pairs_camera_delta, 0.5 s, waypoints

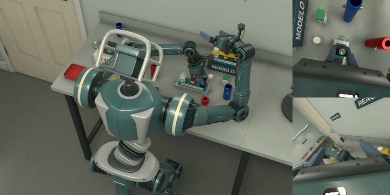R 297 -287 1759, -54 -48 69, 82 -13 56, 110. L 294 -90 2002, 40 69 60, -39 72 -57, 29. Base. Camera 2424, -5 -64 -77

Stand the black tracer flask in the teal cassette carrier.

R: position x=+0 y=+0 z=+0 | L: position x=+1 y=+13 z=+17 rotation rx=+0.0 ry=+0.0 rz=+0.0 grip=-5 | base forward=+0 left=+0 turn_left=+0.0
